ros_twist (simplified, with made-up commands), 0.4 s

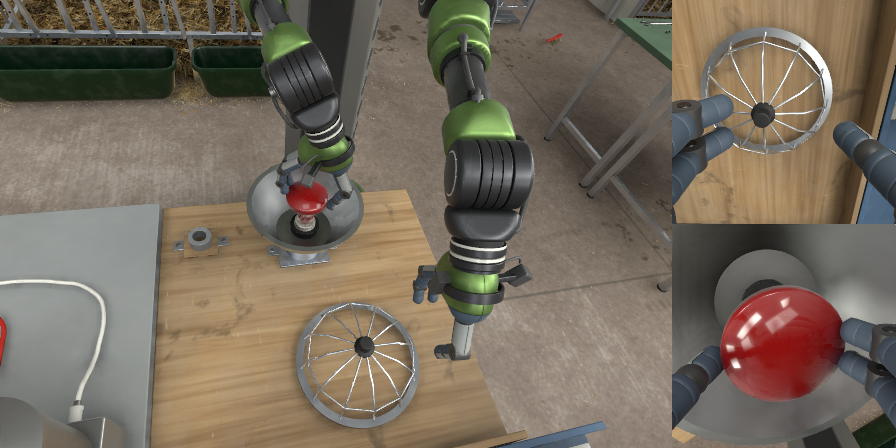R 545 137 166, -2 -19 -98, -2 -98 19, 71, tips 0 -45 145, 12 43 146, -12 43 147. L 750 384 213, 0 -1 -100, 92 38 0, 63, tips 0 41 145, 12 -40 147, -12 -40 147. Base. Camera 1019 250 715, -61 -7 -79, -26 96 12

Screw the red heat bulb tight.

right_twist: {linear: {x: 0.001, y: -0.002, z: 0.001}, angular: {x: -0.01, y: -0.02, z: -0.61}}
right_gripper: {position: 0.054}
right_thumb: {thumb_x: 0.000, thumb_y: 0.000, thumb_z: 0.000}
right_index: {index_x: 0.000, index_y: 0.000, index_z: 0.000}
right_middle: {middle_x: 0.000, middle_y: 0.000, middle_z: 0.000}
left_twist: {linear: {x: 0.000, y: 0.000, z: 0.000}, angular: {x: 0.00, y: 0.00, z: 0.00}}
left_gripper: {position: 0.064}
left_thumb: {thumb_x: 0.000, thumb_y: 0.000, thumb_z: 0.000}
left_index: {index_x: 0.000, index_y: 0.000, index_z: 0.000}
left_middle: {middle_x: 0.000, middle_y: 0.000, middle_z: 0.000}
cmd_vel: {linear: {x: 0.000, y: 0.000}, angular: {z: 0.000}}
